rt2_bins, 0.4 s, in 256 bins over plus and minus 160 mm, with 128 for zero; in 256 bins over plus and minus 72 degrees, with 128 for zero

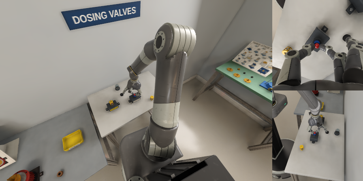R 515 -51 87, 0 0 -100, 72 69 0, 12, tips 0 -20 176, 30 98 175, 0 15 178, -30 98 175. Camera 10 129 816, 57 -22 -79, -36 -93 0

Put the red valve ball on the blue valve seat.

0 128 128 128 128 128 128 223 128 119 130 128 129 128 128 137 130 128 128 128
